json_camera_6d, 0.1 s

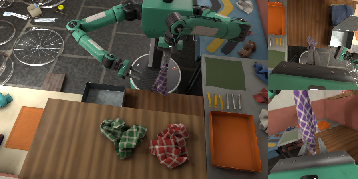R 31 -83 1153, 90 43 4, -38 82 -42, 34. L 163 -146 949, -5 63 77, -98 -19 9, 2. Base. Camera 1277, -1 -47 -88
{"right": {"position": [0.031, -0.083, 1.153], "rotation": [0.212, -0.366, -0.906, -0.377, 0.825, -0.421], "gripper": 0.034}, "left": {"position": [0.163, -0.146, 0.949], "rotation": [-0.203, 0.751, -0.629, -0.978, -0.186, 0.093], "gripper": 0.002}, "base": [0.000, 0.000, 0.000]}

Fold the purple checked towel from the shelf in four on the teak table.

{"right": {"position": [0.031, -0.083, 1.153], "rotation": [0.212, -0.366, -0.906, -0.377, 0.825, -0.421], "gripper": 0.034}, "left": {"position": [0.163, -0.146, 0.949], "rotation": [-0.202, 0.751, -0.629, -0.978, -0.185, 0.093], "gripper": 0.003}, "base": [0.000, 0.000, 0.000]}
